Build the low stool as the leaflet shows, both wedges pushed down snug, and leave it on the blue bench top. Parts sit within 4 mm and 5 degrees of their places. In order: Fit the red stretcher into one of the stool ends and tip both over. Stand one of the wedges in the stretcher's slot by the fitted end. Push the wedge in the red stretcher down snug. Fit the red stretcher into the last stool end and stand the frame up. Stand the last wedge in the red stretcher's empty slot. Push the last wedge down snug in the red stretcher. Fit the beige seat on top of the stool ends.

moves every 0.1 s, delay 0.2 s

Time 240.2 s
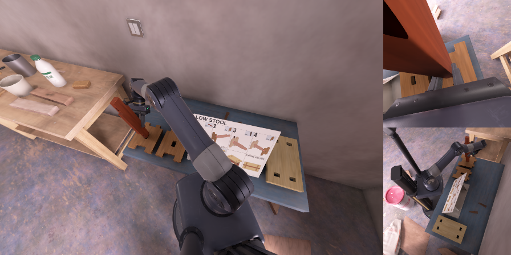C556 R427666368493581442405512528024e478579342

R498500498
R498499498500500501500
R501499499499500503500
R503499500498501506500
R505499501498501506500
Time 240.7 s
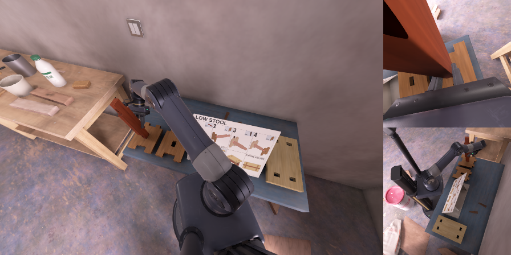C556 R426667367493581442405512528024e478580342

R505499501498500506500
R505499500498500506500
R505500500498500505500
R505500501499500505500
R504502500499500503500
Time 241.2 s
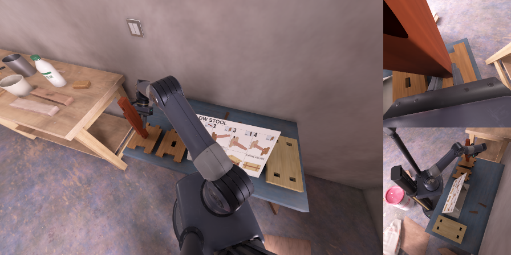C556 R428668368483577439404502529024e481578344

R502503499
hold
hold
hold
hold
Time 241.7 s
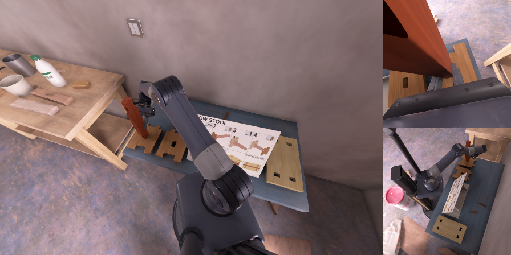C556 R429669368481577439404499529024e482579345

R501500500
R502503502
R503507503
R503510504
R503510503502500499500
R502507502505500498500
R501501497508500497500
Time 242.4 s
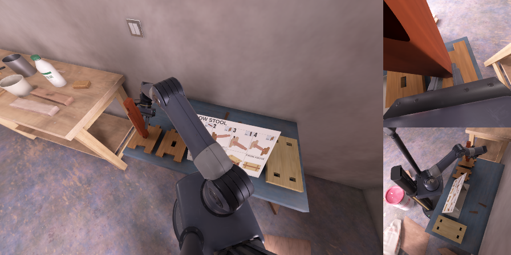C556 R430673369481576438404500528024e482583346

R499496493511500496500
R498492490513500496500
R498492488514500496500
R497492486516500495500
R497492483518500494500
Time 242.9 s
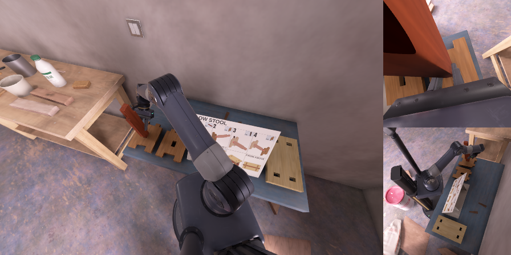C556 R429672367486587453404500529024e480570338

R496492481520500493500
R496493479522500493500
R496493477522500492500
R495493476522500492500
R495495475522499493500
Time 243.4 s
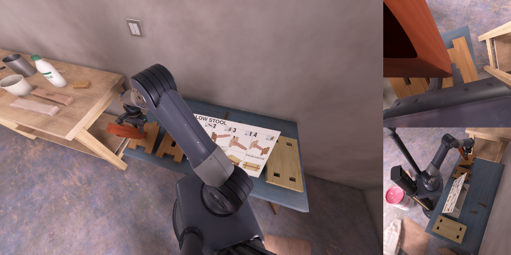C556 R426668357497599488404500529024e477553320

R495498475521499493500
R495501475521499493500
R494503475520499493500
R494505474521500493500
R494507475520500493500
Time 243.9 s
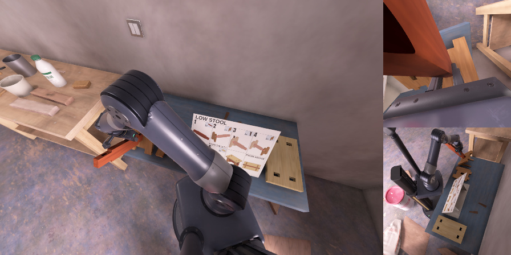C556 R422665344509595530404500529024e471549301

R494508475520500493500
R493510476521500493500
R493511476521500493500
R493512477521500494500
R495511482520500495500
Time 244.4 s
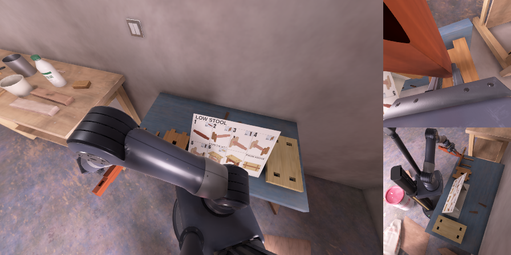C556 R418669330520573566404501528024e457561283

R497511487520500494500
R499509493519500494500
R500508497519499494500
R501503499518499495500
R501499500519500495500
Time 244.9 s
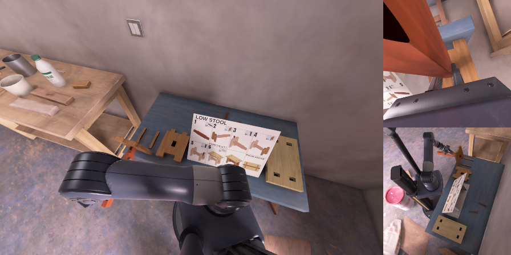C556 R416676323526541587404500529024e447582272

R501490501518500495500
R501483501516500495500
R501482500512500496500
R501487500508500498500
R502492501504500499500
